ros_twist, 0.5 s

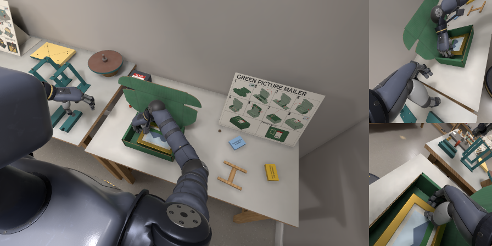R 452 89 54, -4 -10 -99, -10 99 -10, 15, tips 16 32 124, 21 62 125, 4 62 125, -12 60 122, -28 58 109. L 386 318 221, -1 0 -100, -76 65 0, 64, tips 15 -7 125, 23 -86 125, 6 -86 125, -10 -40 66, -22 -39 60. Base. Camera 81 -221 885, 51 13 -85, 32 -95 4

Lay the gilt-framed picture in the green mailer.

right_twist: {linear: {x: -0.001, y: 0.000, z: -0.042}, angular: {x: 0.00, y: 0.00, z: 0.00}}
right_gripper: {position: 0.000}
right_thumb: {thumb_x: -0.002, thumb_y: 0.000, thumb_z: 0.001}
right_index: {index_x: 0.000, index_y: -0.002, index_z: 0.000}
right_middle: {middle_x: 0.000, middle_y: 0.000, middle_z: 0.000}
right_ring: {ring_x: 0.000, ring_y: 0.000, ring_z: 0.000}
right_little: {little_x: 0.000, little_y: 0.000, little_z: 0.000}
left_twist: {linear: {x: 0.000, y: 0.000, z: 0.000}, angular: {x: 0.00, y: 0.00, z: 0.00}}
left_gripper: {position: 0.064}
left_thumb: {thumb_x: 0.000, thumb_y: 0.000, thumb_z: 0.000}
left_index: {index_x: 0.000, index_y: 0.000, index_z: 0.000}
left_middle: {middle_x: 0.000, middle_y: 0.000, middle_z: 0.000}
left_ring: {ring_x: 0.000, ring_y: 0.000, ring_z: 0.000}
left_little: {little_x: 0.000, little_y: 0.000, little_z: 0.000}
cmd_vel: {linear: {x: 0.000, y: 0.000}, angular: {z: 0.000}}
